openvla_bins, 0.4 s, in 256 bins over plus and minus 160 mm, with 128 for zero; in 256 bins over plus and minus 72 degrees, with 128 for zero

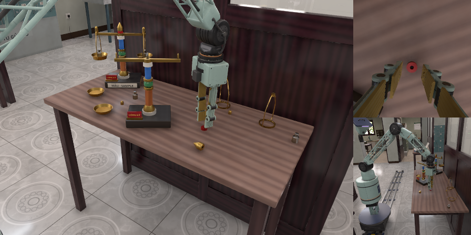R 112 3 1103, -2 86 50, 44 46 -77, 44. Base. Camera 1365, 2 -86 -50

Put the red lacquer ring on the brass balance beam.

128 140 136 128 128 128 64 128 128 128
